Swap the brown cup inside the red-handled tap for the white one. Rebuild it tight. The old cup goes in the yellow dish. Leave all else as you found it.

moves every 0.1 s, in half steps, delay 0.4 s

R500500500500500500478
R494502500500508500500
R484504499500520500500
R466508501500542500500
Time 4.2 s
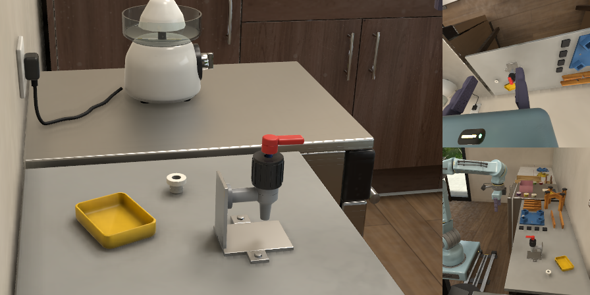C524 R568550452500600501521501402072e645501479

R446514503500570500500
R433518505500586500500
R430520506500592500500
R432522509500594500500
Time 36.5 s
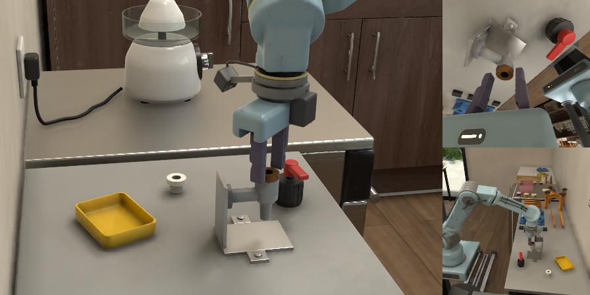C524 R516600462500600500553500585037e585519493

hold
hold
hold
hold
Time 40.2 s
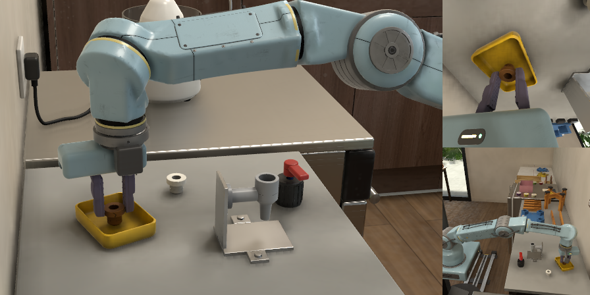C524 R468618464500600500593500537027e548565479

R500500500500500500507
hold
hold
R502496501
R504486501
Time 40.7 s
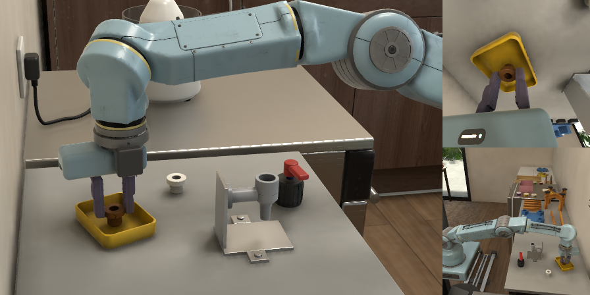C524 R468618464500600500593500537027e548565479

R508474507500498500506
R514464520500496500500
R524462540500492500500
R541468565500484500500
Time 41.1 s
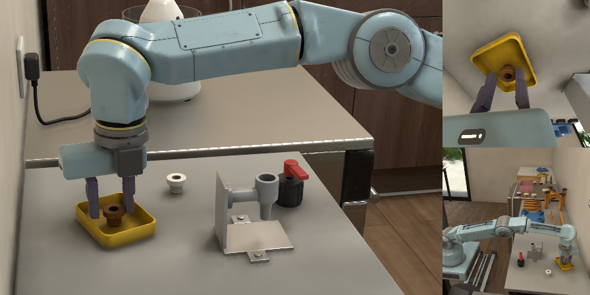C524 R468617464500600500593500537034e548564480

R553480579500480500500
R558488585500478500500
R552496577500480500500e546446569
R540504562498484499500
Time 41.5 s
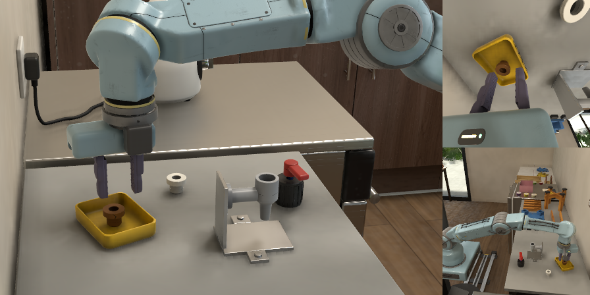C524 R471611469500600500591500541034e551557483

R529508546500488500500
R517510525500494500500
R508506509
hold
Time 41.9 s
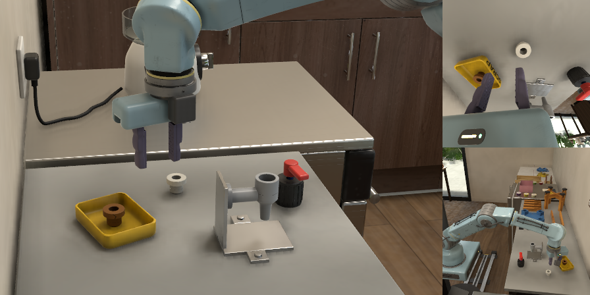C524 R483608486500600500584500554040e562542498

hold
hold
hold
hold
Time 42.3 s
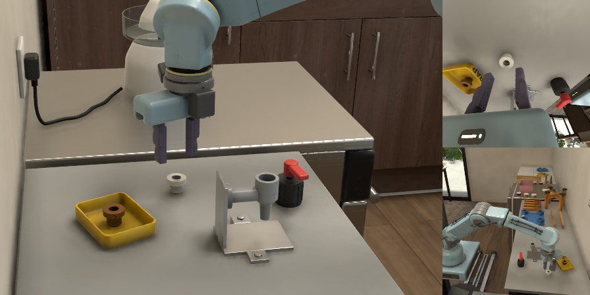C524 R487610492500600500581500559040e566538504

R498510499
R498520499
R499530497
R499536497
R499532497
R501524498500500500496
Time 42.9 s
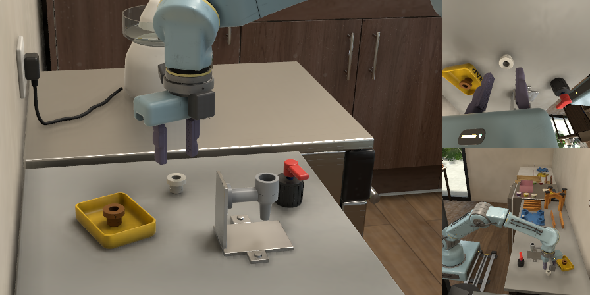C524 R487610492500600500581500559040e566539504

R497512497
R493504496
R493500496
hold
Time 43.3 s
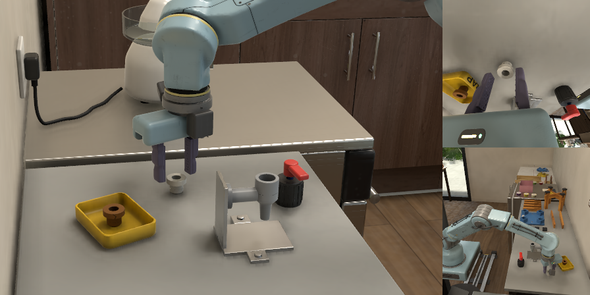C524 R487617492500600500581500559040e564541504

hold
R500498500500498500488
hold
R500500500500500500500
